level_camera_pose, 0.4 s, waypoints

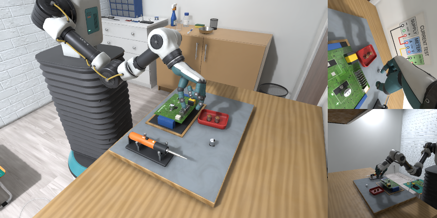R 84 362 534, -7 90 -43, 98 -1 -19, 17, tips 15 25 124, 16 69 125, 7 44 74, -9 41 66, -21 39 60. Base. Camera 475, -1 58 82, 100 1 0
R521591384493590457598499481017t500500500i500500500m500500500r500500500l500500500 B500500500

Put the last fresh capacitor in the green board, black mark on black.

R536602367499579439600500498017
